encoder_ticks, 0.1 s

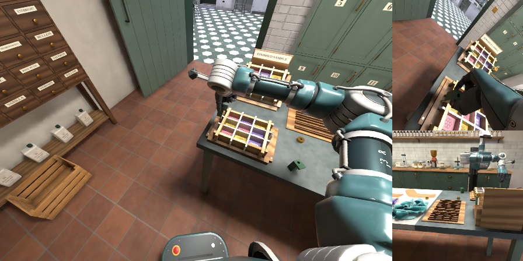R joints 88 45 -87 107 52 -94 92, 583 -164 143, 0 0 -100, 85 -53 0, 12, tips 15 26 124, 18 63 126, 7 44 68, -10 40 61, -20 36 58. Torso joints 640. Base. Camera 130 -11 556, 62 -6 -78, -10 -99 0
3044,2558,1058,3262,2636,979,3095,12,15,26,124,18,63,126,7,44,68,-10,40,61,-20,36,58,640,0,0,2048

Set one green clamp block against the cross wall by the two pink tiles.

3048,2539,1051,3243,2639,952,3096,0,18,51,116,19,40,116,7,44,68,-10,40,61,-19,37,58,640,0,0,2048
